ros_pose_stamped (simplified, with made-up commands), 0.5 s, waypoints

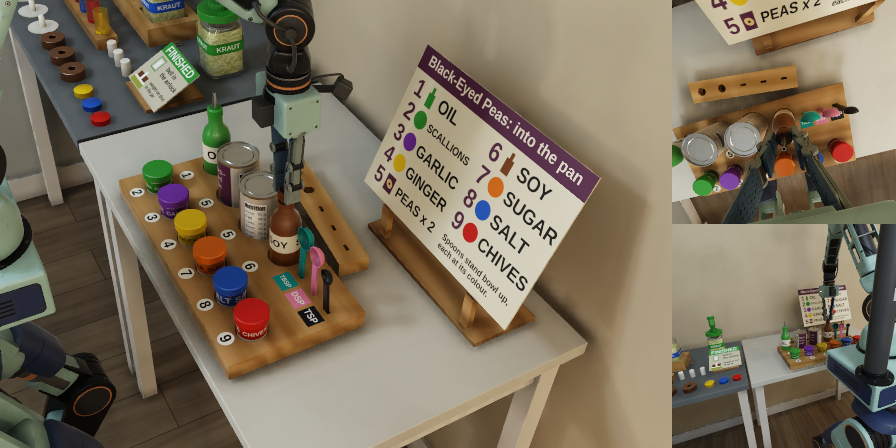R 477 -77 183, 0 0 -100, 0 -100 0, 26. Base. Camera 21 -940 951, 41 64 -65, 86 -50 5
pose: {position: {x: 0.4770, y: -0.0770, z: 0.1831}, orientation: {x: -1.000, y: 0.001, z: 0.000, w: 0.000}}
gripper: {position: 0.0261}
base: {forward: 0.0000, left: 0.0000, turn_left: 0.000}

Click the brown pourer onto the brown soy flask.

pose: {position: {x: 0.4770, y: -0.0770, z: 0.1732}, orientation: {x: -1.000, y: -0.002, z: -0.002, w: 0.004}}
gripper: {position: 0.0143}
base: {forward: -0.0004, left: -0.0004, turn_left: 0.000}
